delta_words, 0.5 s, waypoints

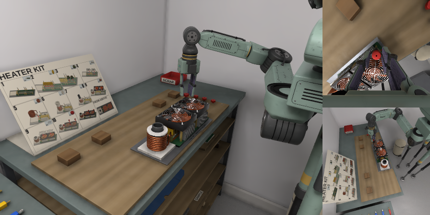R 129 383 998, 0 100 1, 96 0 29, 30. Base. Camera 514, 2 42 91, 100 -4 0

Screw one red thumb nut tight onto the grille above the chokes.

R near 1 ccw 32 B500500500
